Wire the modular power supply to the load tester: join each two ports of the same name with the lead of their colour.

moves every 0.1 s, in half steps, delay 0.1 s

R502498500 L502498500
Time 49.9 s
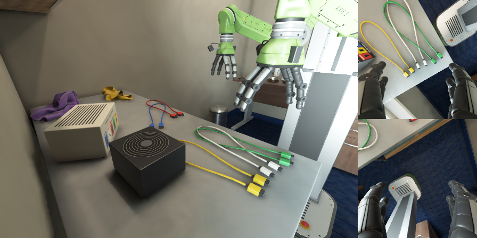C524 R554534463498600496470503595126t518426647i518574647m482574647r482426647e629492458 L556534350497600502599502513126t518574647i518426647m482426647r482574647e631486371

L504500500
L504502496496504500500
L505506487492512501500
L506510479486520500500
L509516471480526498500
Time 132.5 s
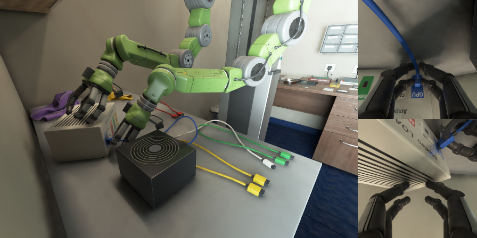C524 R424545362459570441582500443032t519477646i518525646m482524647r482476646e501515455 L449572364439578485518496402001t519508646i518492646m482489643r482512644e560521399

hold
Rt501498501i500503502
L500500500501498494500
L498496500502496484500
R502524502 L494492499502496482500
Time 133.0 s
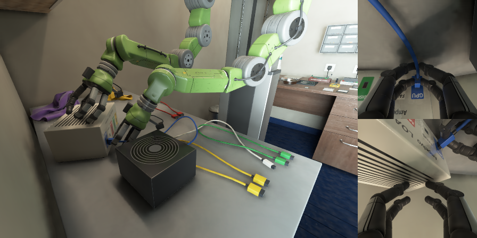C524 R425545362459570441582500442032t519477647i518524647m482524647r482476646e501515455 L449572364440579485519496402001t519508646i518492646m482489643r482512644e559520398

R504524502i500503502 L492494497
R506524501 L488496497
R506526503 L485494496
Rt501499500 L483494496
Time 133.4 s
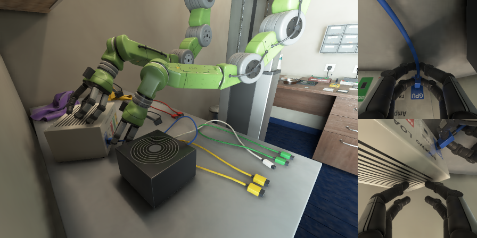C524 R425545362459570441582500442031t518475647i518523647m482524647r482476646e501515455 L449571364447583485520495402001t519508646i518492646m482489643r482512644e555518398

R504526504i500505502 L481494496
Rt501500500i500506502
Rt501501500i500507502 L484496498
L492498499
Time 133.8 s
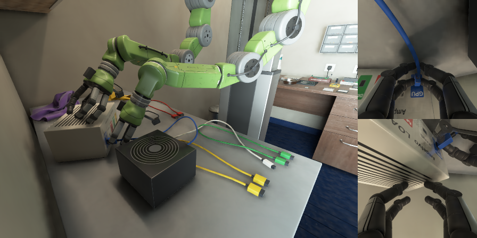C524 R425545362458569441582500442031t518474647i518522647m482524647r482476646e501515455 L447571364447583485520495402001t519508646i518492646m482489643r482512644e554517397

Rt501501499
Ri500507501
Rt501502500i500508501
hold
Ri500508502 L494498499
R502524502 L498500498
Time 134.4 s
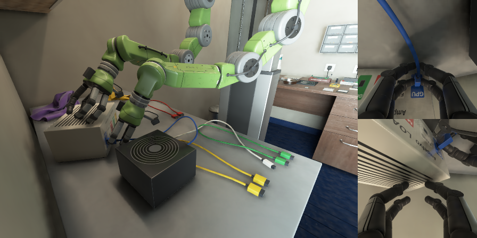C524 R425545362458569441582500442032t519476646i518524646m482524647r482476646e501515455 L447571364447583485520495402001t519508646i518492646m482489643r482512644e553517397

R500524502 L500502500
R500524502 L502502500
R500524500 L504502500
hold
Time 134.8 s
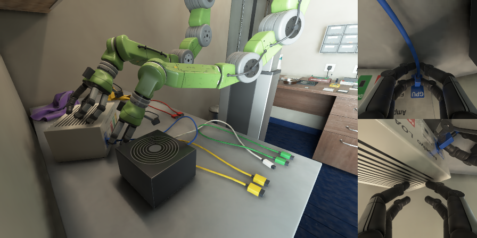C524 R424545362459570441582500442032t519477646i518525646m482524647r482476646e501515455 L447571364447583485520495402001t519508646i518492646m482489643r482512644e554517397

Ri500505502
Rt500498501
hold
Rt500497501i500504502 Lm500508497r500491497
Lm500501500r500499500
Ri500504502 Lt500501500i500499500m500499500r500501500
Rt501497501 L502504500t500502500i500498500m500499500r500501500
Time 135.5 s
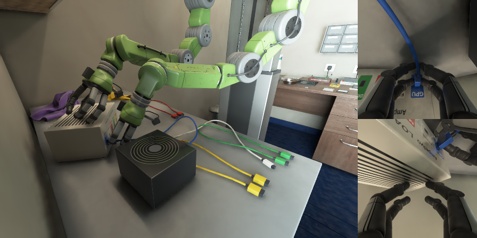C524 R424545362459570441582499442032t518477646i518525646m482524647r482476646e501515455 L448571364447583485520495402001t519508646i518492646m482488644r482513645e554517397

Ri500504502 Lt500503500i500497500m500498500r500502500
Lt500504500i500496500m500498500r500502500
Rt501497501 Lt500509500i500490500m500491501r500508501
Lm500491502
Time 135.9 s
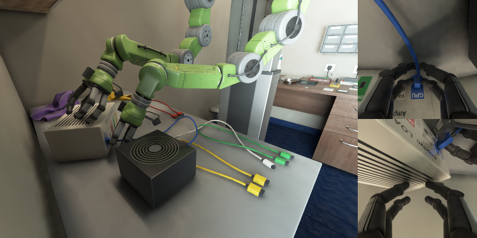C524 R425545362459570441582500442032t518477646i518524646m482524647r482476646e501515455 L448571364447583485520495402009t519513646i518488646m482486644r482515645e554517397

Lm500494502r500505501
Lt500502500r500501501
Rt501497501i500504502 Lm500501501r500499501
Rt501496501
L502500500m500502500
R500524502 L504498500502500498500m500501500
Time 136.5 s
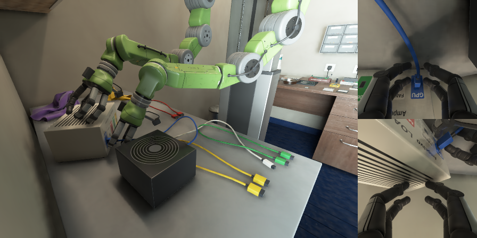C524 R425545362459570441582500442032t518476646i518524646m482524647r482476646e501515455 L448571364447583485520495402024t519520646i518480646m482479647r482521646e554517397

L508494501
L512492503504502498500
L518492502504502498500
L518488502504500498500
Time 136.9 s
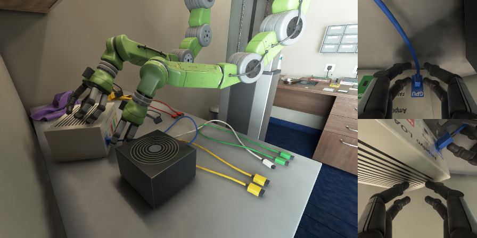C524 R425545362459570441582499442032t518476646i518524646m482524647r482476646e501515455 L450570365448584486519496402024t519520646i518480646m482480646r482520646e556518397

L520488502504500496500
L516488502504500496500
L514492502504500496500
L510494501504500498500
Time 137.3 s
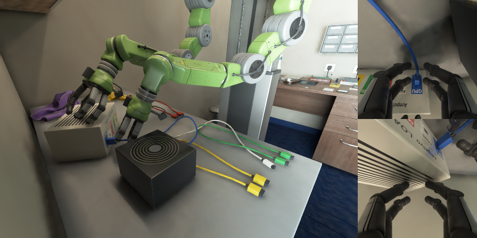C524 R425545362459570441582499442032t518476646i518524646m482524647r482476646e501515455 L454567365450586488519498402024t519520646i518480646m482480646r482520646e558518398

L508496501
L506498501502502498500
Rt501496502 L504498500
hold
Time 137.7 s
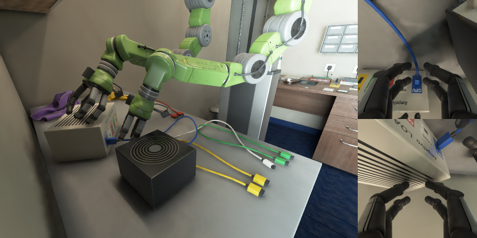C524 R425545362459570441582499442032t518476646i518524646m482524647r482476646e501515455 L456566366451586490519500402024t519520646i518480646m482480646r482520646e559518398

hold
Ri500504502 L498502500
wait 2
Rt500495501
L498500500
Ri500504502
Rt501495501
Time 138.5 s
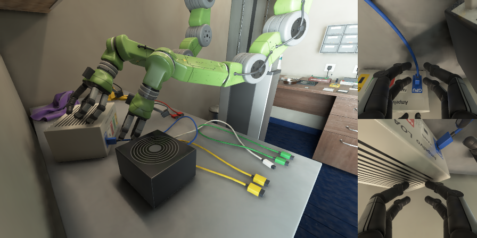C524 R425545362459570441582499442032t518476647i518524647m482524647r482476646e501515455 L456566366451587491518500402024t519520646i518480646m482480646r482520646e559518398

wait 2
L490514497
Rt501496501 L481524494
L481524494502500500500
L488518497
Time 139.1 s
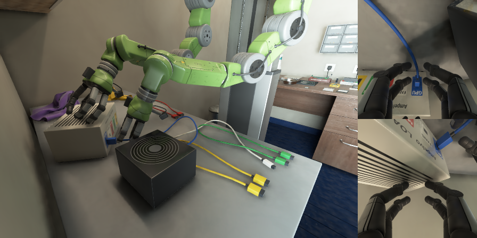C524 R425545362459570441582499442032t518475647i518523647m482524647r482476646e501515455 L454568365451587491518500402024t519520646i518480646m482480646r482520646e557517397

L494510499
hold
Ri500505502
L500502500
Lt500493500i500508500m500509500r500491500
